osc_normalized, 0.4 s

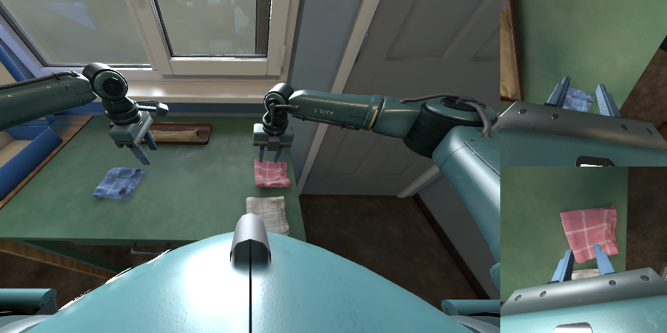R 508 -60 836, 0 5 -100, 0 -100 -5, 38. L 475 299 891, -1 0 -100, -100 -1 1, 50. Base. Head 0 50. Camera 106 0 1268, 65 0 -76, 0 -100 0

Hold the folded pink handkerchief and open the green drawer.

[0.009, 0.167, -0.218, -0.177, 0.005, 0.000, 0.31, 0.000, 0.000, 0.000, 0.000, 0.000, 0.000, 0.09, 0.000, 0.000, 0.000, 0.000, 0.000]
